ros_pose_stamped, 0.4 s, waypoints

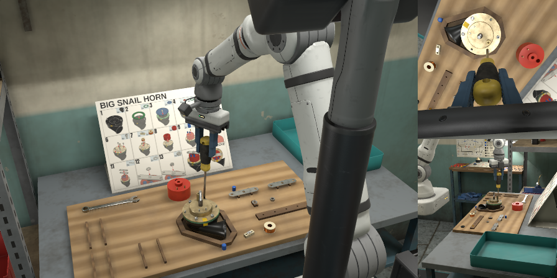R 551 88 1095, -5 7 -100, 82 57 0, 31. Base. Camera -400 420 1704, 82 -29 -50, -34 -94 -1
pose: {position: {x: 0.5507, y: 0.0885, z: 1.0955}, orientation: {x: -0.464, y: -0.885, z: -0.020, w: 0.036}}
gripper: {position: 0.0314}
base: {forward: 0.0000, left: 0.0000, turn_left: 0.000}

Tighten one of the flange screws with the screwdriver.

pose: {position: {x: 0.5512, y: 0.0877, z: 1.0868}, orientation: {x: -0.464, y: -0.885, z: -0.018, w: 0.034}}
gripper: {position: 0.0216}
